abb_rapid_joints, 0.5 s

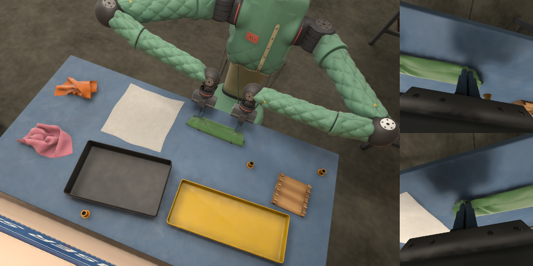R joints 104 50 -113 141 -119 77 -84, 573 -153 29, 41 0 -91, 1 100 0, 2. L joints 96 36 -104 136 62 -84 103, 574 43 29, 40 -1 -91, 1 100 0, 2. Torso joints 547. Base. Camera 1199 -26 1089, -45 -8 -89, -35 93 9
T_ROB_R: MoveAbsJ [103.7,49.8,-112.8,140.6,-119.1,76.8,-83.6], vmax, fine, tool0;
T_ROB_R: g_MoveTo 2.0;
T_ROB_L: MoveAbsJ [96.5,36.3,-104.0,136.2,62.1,-83.7,102.5], vmax, fine, tool0;
T_ROB_L: g_MoveTo 2.0;
Set_torso [547.2];
Set_base [0.0,0.0,0.0];

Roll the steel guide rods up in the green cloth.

T_ROB_R: MoveAbsJ [103.8,49.8,-112.8,140.5,-118.7,76.8,-83.8], vmax, fine, tool0;
T_ROB_R: g_MoveTo 30.0;
T_ROB_L: MoveAbsJ [96.5,36.4,-104.0,136.2,62.1,-83.7,102.5], vmax, fine, tool0;
T_ROB_L: g_MoveTo 30.0;
